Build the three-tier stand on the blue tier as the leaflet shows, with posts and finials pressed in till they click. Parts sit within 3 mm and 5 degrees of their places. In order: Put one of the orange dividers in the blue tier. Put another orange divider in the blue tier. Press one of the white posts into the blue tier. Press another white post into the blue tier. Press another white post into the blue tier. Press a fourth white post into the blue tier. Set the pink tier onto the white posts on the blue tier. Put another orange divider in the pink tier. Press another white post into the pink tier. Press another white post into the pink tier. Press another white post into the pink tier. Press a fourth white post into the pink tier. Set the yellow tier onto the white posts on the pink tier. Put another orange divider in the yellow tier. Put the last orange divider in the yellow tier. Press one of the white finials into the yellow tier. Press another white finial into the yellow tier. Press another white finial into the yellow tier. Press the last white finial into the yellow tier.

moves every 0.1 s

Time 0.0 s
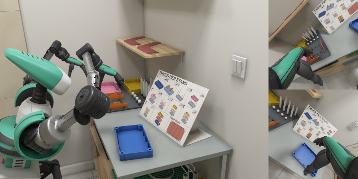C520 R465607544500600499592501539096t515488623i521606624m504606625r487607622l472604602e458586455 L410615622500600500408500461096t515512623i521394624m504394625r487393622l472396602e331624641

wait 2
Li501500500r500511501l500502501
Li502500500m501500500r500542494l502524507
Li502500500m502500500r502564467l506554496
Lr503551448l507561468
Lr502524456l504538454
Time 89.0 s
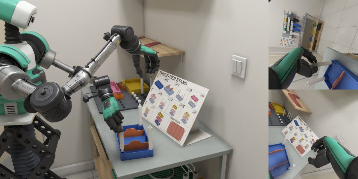C520 R505576502510599511566485573030t515525624i521569625m504569625r488570622l472572609e433574428 L476635496551586498509496599011t515470624i523444625m506442625r490457558l478459552e420604595

L500504500
L500504500
L500505500
L500504500
hold
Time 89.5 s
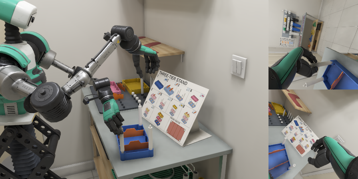C520 R505576502510599511566485573030t515525624i521569625m504569625r488570622l472572609e433574428 L476638496551586498509497599011t515470624i523444625m506442625r490457558l478459552e419605595

hold
L500500501
hold
L500500500
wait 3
L500502500t501487496i500504499m499508496
L500505500t502480494i499507498m499511495
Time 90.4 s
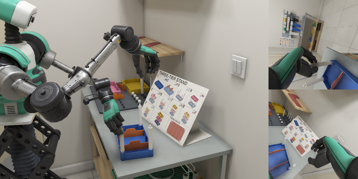C520 R505576502510599511566485573030t515525624i521569625m504569625r488570622l472572609e433574428 L476638496551586498509497599011t515469624i524445625m506442625r490457558l478459552e419605595

L499507500t502479493m499512494r500500499l500500499
L499505500t501483495i499505498m500511495
L500505500t500487496i499504498m500510495r500499498
L500506500
L499509501t500486496
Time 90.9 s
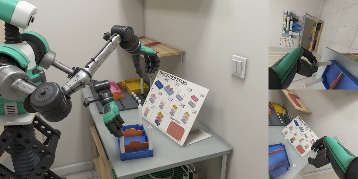C520 R505576502510599511566485573030t515525624i521569625m504569625r488570622l472572609e433574428 L476640496552586498509497599010t515469624i524446625m506442625r490457556l478459551e419606594

L499511501t501483495i499504499m499511495
L500512501t502481494i499505499m499512495
L500512501t503480493
L500511501501500502500
L500510501i498507497m500511496
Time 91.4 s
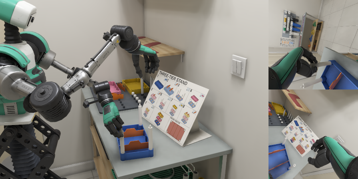C520 R505576502510599511566485574030t515525624i521569625m504569625r488570622l472572609e433574428 L476641496552585497510497600008t513468624i524447625m506442625r490457556l478459551e418607595

L500505501
L500499501
L501496501
L500494500
L500492500t502487496i499504498m499509495
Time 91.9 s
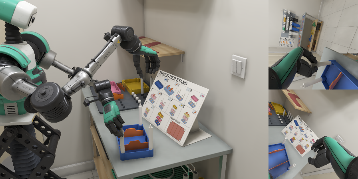C520 R505576501510599511566485573030t515525624i521569625m504569625r488570622l472572609e433574428 L476640496551586498510496599009t514468624i524447625m507442626r490457556l478459551e419606595

L499493500
hold
Lm499509496
hold
Lt501487496
hold
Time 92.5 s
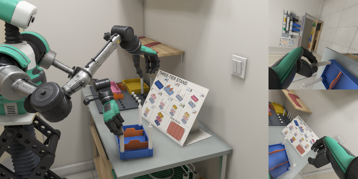C520 R505576502510599511566485573030t515525624i521569625m504569625r488570622l472572609e433574428 L476639496551586498510496599009t514468624i524447625m506442626r490457556l478459551e419605595

hold
L500501500t500493498i499502499m500505498
L500504500t501500500i500499500m500501500
L499504500t500501500m500499500
Lt500501500i500498500m500498500
Lt500502500i500498500m500498499
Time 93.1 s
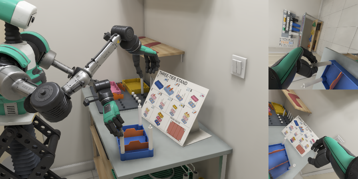C520 R505576502510599511566485573030t515525624i521569625m504569625r488570622l472572609e433574428 L476640496551586498510496599013t514470624i524445625m507439626r490457556l478459551e419606594

Lt500503500i500497500m500498499
Lt500508500i500488500m500491499r500502503l500501501
L499498500i500487501m500491500r500501503l501502505
L498496500t501504500r500502507
L494490501t501500500r500501504l500501503
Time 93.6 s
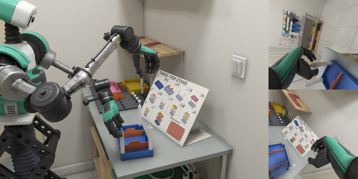C520 R505576502510599511566485573030t515525624i521569625m504569625r488570622l472572609e433574428 L475639496551586498509496599032t515477624i524431626m507430626r490459561l479461556e419606595

L490482502i500498500l500500502
L486476506500498500500r500500502l500500502
L483473513501497500500
L483476525501495499500r500500502l500500502
L484480538501492498500r500500502
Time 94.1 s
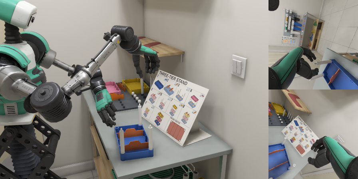C520 R505576501510599511566485573030t515525624i521569625m504569625r488570622l472572609e433574428 L468627503552585501504496600032t515476624i524430625m507429626r490459564l478461558e419604601

L486485547501490498500l501500502
L488487551502489498500
L493490552502489497500r500501501
L498494553502488497500
L504497554502488498500
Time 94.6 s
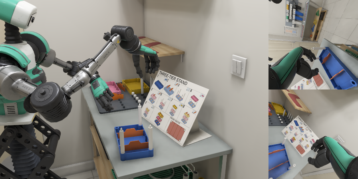C520 R505576502510599511566485573030t515525624i521569625m504569625r488570622l472572609e433574428 L464621530555583513485495599032t515476624i524430625m507429626r490460566l479461560e409603620

L508499555502488498500
L511500556502489498500
L511501556502489497500
L511500556502489497500
L510500555502488497500e472481529
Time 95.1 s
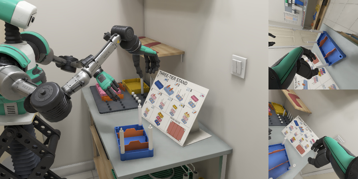C520 R505576502510599511566485573030t515525624i521569625m504569625r488570622l472572609e433574428 L469621559555580526465493594032t515476624i524430625m507429626r490460566l479461560e395598638

L510500555502488497500
L511500555502489497500
L511501555502489498500
L511500556502489498500
L510500556501488497500
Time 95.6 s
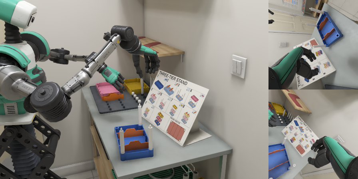C520 R505576502510599511566485573030t515525624i521569625m504569625r488570622l472572609e433574428 L474621588551577539447493585032t515476624i524430625m507429626r490460566l479461560e380588649

L510500555501488497500
L511500555502489497500
L511499555502489497500
L511500555502489497500
L511500555502489497500
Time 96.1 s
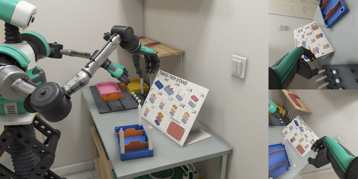C520 R505576502510599511566485573030t515525624i521569625m504569625r488570622l472572609e433574428 L479621616546573550431494572032t515476624i524430625m507429626r490460566l479461560e370579654

L511500555502489497500
L510500555501488497500
L511501555501488497500
L512501553501489497500
L515506551502490497500
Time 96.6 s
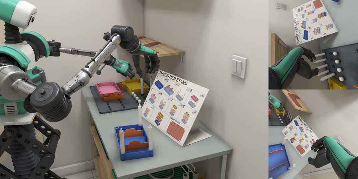C520 R505576502510599511566485573030t515525624i521569625m504569625r488570622l472572609e433574428 L485622645539570560418497557032t515476624i524430625m507429626r490460566l479461560e367576655

L519512549502490498500
L523518546501491498500
L526521544501492498500
L526522542502492497500e525519490
L525522540502492498500
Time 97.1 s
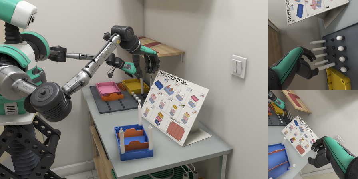C520 R505576502510599511566485573030t515525624i521569625m504569625r488570622l472572609e433574428 L496631669531567567410499543032t515476624i524430625m507429626r490460566l479461560e376584651

L521518533501493498500
L516513522501496498500
L509507512501498499500
hold
hold
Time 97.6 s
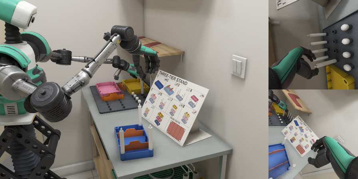C520 R505576502510599511566485573030t515525624i521569625m504569625r488570622l472572609e433574428 L502636678528566570407499538032t515476624i524430625m507429626r490460566l479461560e384589647

hold
L500500500
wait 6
L501499500
hold
hold
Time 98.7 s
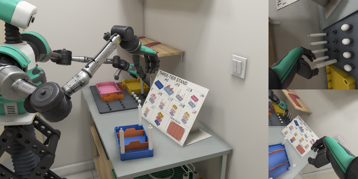C520 R505576502510599511566485573030t515525624i521569625m504569625r488570622l472572609e433574428 L502636678528566570407499538032t515476624i524430625m507429626r490460566l479461560e385589647

L500501500
L501503501500500499500
L502506503
L504510507
L505513511
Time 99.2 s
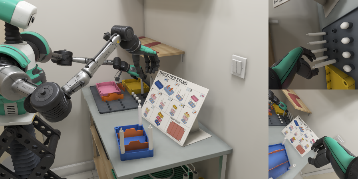C520 R505576502510599511566485573030t515525624i521569625m504569625r488570622l472572609e433574428 L504639680529566570407500538032t515476624i524430625m507429626r490460566l479461560e386590646

L506514513
L506513513
L505510511
L503507507
L501503504
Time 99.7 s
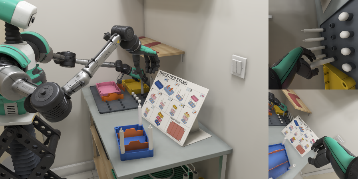C520 R505576502510599511566485573030t515525624i521569625m504569625r488570622l472572609e433574428 L506644685529566570407500538032t515476624i524430625m507429626r490460566l479461560e391592643

L500501501
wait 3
Lt500496501i500505500m500506500
hold
Lt500496500i500505500m500506500
Lt500494500i500506500m500506500
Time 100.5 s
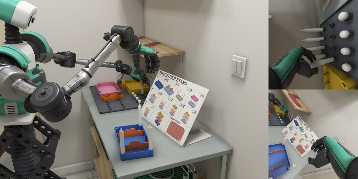C520 R505576502510599511566485573030t515525624i521569625m504569625r488570622l472572609e433574428 L506644686529566570407500538023t515473625i524434625m507435626r490460566l479461560e391592643

Li500505500m500506500
Lt500496500i500506500m500506500
Lt500495500i500506500m500506500
Lt500499499i500506500m500501499
Li500506500
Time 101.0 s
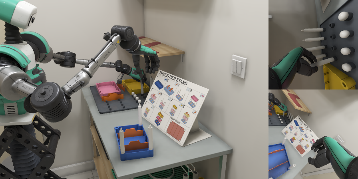C520 R505576502510599511566485573030t515525624i521569625m504569625r488570622l472572609e433574428 L506644686529566570407500538013t515469625i524442626m507441627r490460566l479461560e391592643

Lt500494498i499502499m499504498
Lt501488497i499502498m499507498r500500498l500500498
Lt500490498i499501499m500505499r500500497
Li499502499l500500497
Lm500506498r500500497
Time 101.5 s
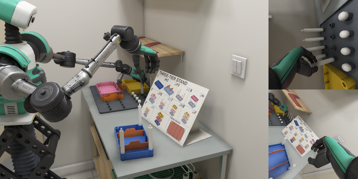C520 R505576502510599511566485573030t515525624i521569625m504569625r488570622l472572609e433574428 L506644686529566570407500538012t515469625i524443626m507441626r490460564l479461558e391592643

Li499503499r500500497l500500498
hold
Lr499499498l500499498
L500498500
L500496500l500499498
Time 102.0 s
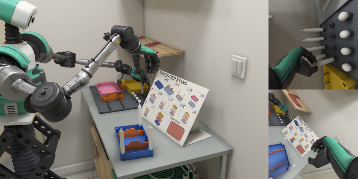C520 R505576502510599511566485573030t515525624i521569625m504569625r488570622l472572609e433574428 L506644686529566570407500538011t515469625i523443625m507441626r490459560l478460555e391592643

L500493500r500499499
L499489500t500491498m499506497
L498484495r500499499
L496481488499501500500m500507497r500499499
L492481476
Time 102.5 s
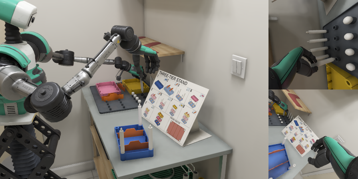C520 R505576502510599511566485573030t515525624i521569625m504569625r488570622l472572609e433574428 L505637682529566569408501539011t515469625i523443625m506442626r490458559l478460554e389590645

L488482464500502500500l500499499
L486483454500502500500r500500499
L485484451500502501500m499507497
L485484449499503501500
L485484449499503501500
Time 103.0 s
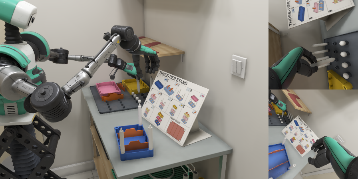C520 R505576502510599511566485573030t515525624i521569625m504569625r488570622l472572609e433574428 L498629658532567567410500543011t515469625i523444625m506442626r490458558l478459553e379587649

L485484449499502501500
L485485449500502501500
L485485449500502501500
L485485449499503501500e503499499
L485486449499503502500e506500498
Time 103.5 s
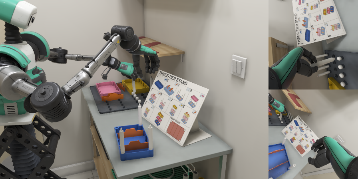C520 R505576502510599511566485573030t515525624i521569625m504569625r488570622l472572609e433574428 L490622632534567565412500547011t515469625i523444625m506442626r490458558l478459553e377587650

L485488449t499490498
L485494449499502501500
L485500449500503501500
L485506449500503501500
L485510449499502501500
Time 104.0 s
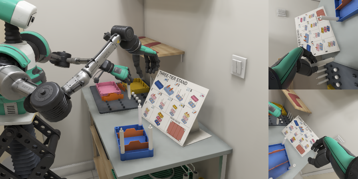C520 R505576502510599511566485573030t515525624i521569625m504569625r488570622l472572609e433573428 L483620608536568564414498550011t515469625i523444625m506442626r490458558l478459553e383592646

L485512449499502501500
L484512449500503501500
L484511448500503501500
L485511449500502501500
L485511449500502501500e519520473
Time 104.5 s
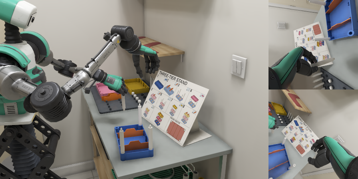C520 R505576502510599511566485573030t515525624i521569625m504569625r488570622l472572609e433573428 L475627579538569561416498554011t515469625i523444625m506442626r490458558l478459553e391604635

L485512449499503501500e518518471
L485512450499503501500e517518470
L485511452500502501500e515518468
L487509459500502501500
L491506470
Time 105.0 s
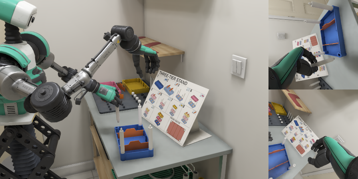C520 R505576502510599511566485573030t515525624i521569625m504569625r488570622l472572609e433574428 L469632557539570560418497557011t515469625i523444625m506442626r490458558l478459553e400613620

L494504483t498491497i500501499
L497501493499501500500
hold
hold
hold
hold
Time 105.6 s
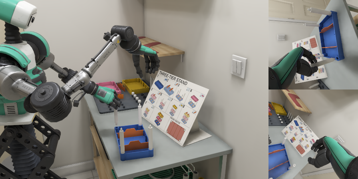C520 R505576502510599511566485573030t515525624i521569625m504569625r488570622l472572609e433574428 L467633553540571558419497558011t515469625i524444625m506442626r490458558l478459553e400614617

L500502499502500500500
L500505499
L500506499503500500500
L500506499
L500503499502500500500
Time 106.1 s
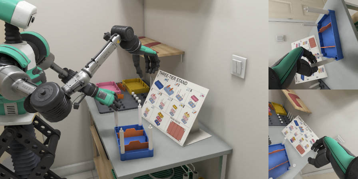C520 R505576502510599511566485573030t515525624i521569625m504569625r488570622l472572609e433574428 L468635553540569561419495558011t515469625i524444625m506442626r490458558l478459553e401615615

L499502499
hold
hold
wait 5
L499500501
hold
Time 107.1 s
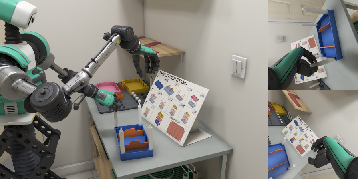C520 R505576502510599511566485573030t515525624i521569625m504569625r488570622l472572609e433574428 L467636553539568562419494558011t515469625i524444625m506442626r490458558l478459553e401615615

L499501500499500500500
L499502499
L500503499
L500504500
L500504500
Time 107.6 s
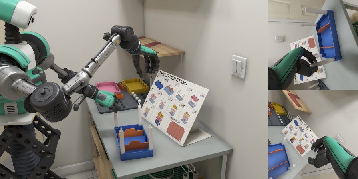C520 R505576502510599511566485573030t515525624i521569625m504569625r488570622l472572609e433574428 L467638552539569561419495558011t515469625i524444625m506442626r490458558l478459553e400615615

L499504500
hold
L500501500
hold
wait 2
L499501500
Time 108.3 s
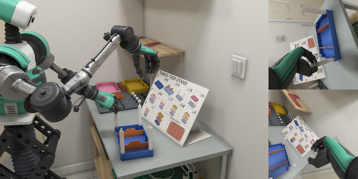C520 R505576502510599511566485573030t515525624i521569625m504569625r488570622l472572609e433574428 L467639552539569561419495558011t515469625i524444625m506442626r490458558l478459553e400616615

L499503500
L500505500
L500505500
hold
hold
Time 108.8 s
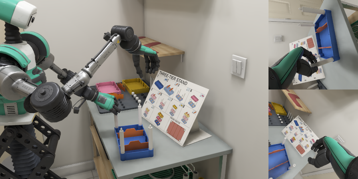C520 R505576502510599511566485573030t515525624i521569625m504569625r488570622l472572609e433574428 L467640552539569561419495558012t515469625i524443625m507441626r490458558l478459553e399616615

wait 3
Lt500495499i500501500m500504498
L500500500t501500500i500501500m500501500
Lt500501500i500499500m500499500
Lt499502500i500498500m500498500
Lt499502500i500497500m500497500
Lt499503500i500496500m500497500
Lt500506499i500491500m500491499r500500502l500500502
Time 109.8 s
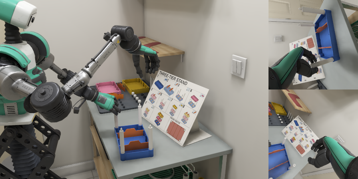C520 R505576502510599511566485573030t515525624i521569625m504569625r488570622l472572609e433574428 L467641552539569561419495558019t514473625i524440625m507438626r490458558l478459553e399616615

Lt500504499i500491500
Lr500503504l501502504
Lt501500500r500503504l500501503
Lr500502504
L500500500t500499500m500501500l500500502
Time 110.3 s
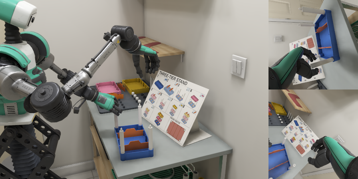C520 R505576502510599511566485573030t515525624i521569625m504569625r488570622l472572609e433574428 L467641552539569561419495558030t515476624i524432625m507430625r490461564l478460557e399616615

L500500501498500501500r500500502
L500499501495500503500r500499502
L500498502491500506500l501500501
L501497503488499508500
L502497504485499510500
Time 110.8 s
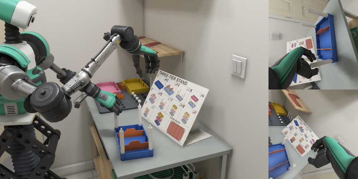C520 R505576502510599511566485573030t515525624i521569625m504569625r488570622l472572609e433574428 L467640553532580551419496558029t515475624i524432625m507431625r490460566l479460559e398616618

L501497504484499510500l500501501e494495512
L501497504484500510500
L501497504484500510500
L501498504484499510500
L501498503484499510500
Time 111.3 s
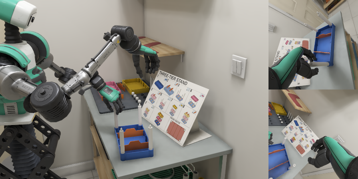C520 R505576502510599511566485573030t515525624i521569625m504569625r488570622l472572609e433573428 L467640554516595526419498558029t515475624i524432625m507431625r490460566l478461560e394614623

L502498504484500510500
L502498504483500510500
L501498504485499509500
L501499503488499507500
L501499502493500505500
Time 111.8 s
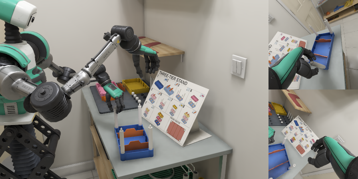C520 R505576502510599511566485573030t515525624i521569625m504569625r488570622l472572609e433573428 L467639554501600501419500558029t515475624i524432625m507431625r490460566l478461560e391613626

hold
L500499500499500501500
hold
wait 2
Lt500495500i500503500m500505500
hold
